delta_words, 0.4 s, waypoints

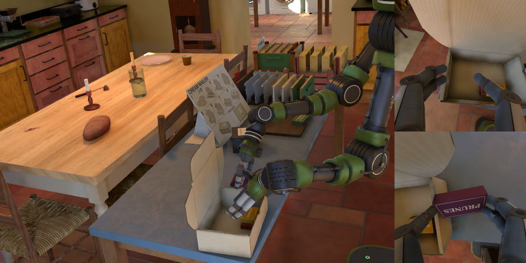R 69 828 1392, -28 96 1, 35 9 93, 84, tips 0 -51 145, 12 53 146, -12 48 146. L 30 762 1128, -65 72 23, 33 -1 95, 50, tips 0 34 145, 12 -33 147, -12 -33 147. Base. Camera 915, -4 41 91, 99 11 0

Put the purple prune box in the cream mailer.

R right 3 down 2 away 3 tipaway 2 tipright 1 close 15t500509501i500488500m500492500 L right 2 up 2 away 1 tipaway 0 open 1t500501500i500500500m500500500
